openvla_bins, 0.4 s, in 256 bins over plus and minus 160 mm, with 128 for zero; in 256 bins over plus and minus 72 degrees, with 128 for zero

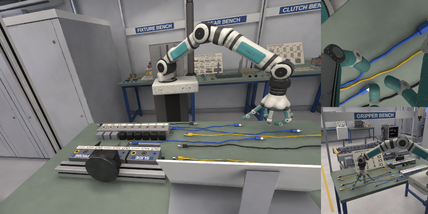R 537 75 711, 10 91 41, -13 42 -90, 33, tips 0 -24 133, 112 -36 131, 14 20 133, -14 20 133, -108 -35 134. Base. Camera 473, -11 -91 -41

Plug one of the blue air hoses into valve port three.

129 146 134 128 130 129 40 128 132 128 128 128 128 126 125 128 130 126 128 128 128 128 128 128 128
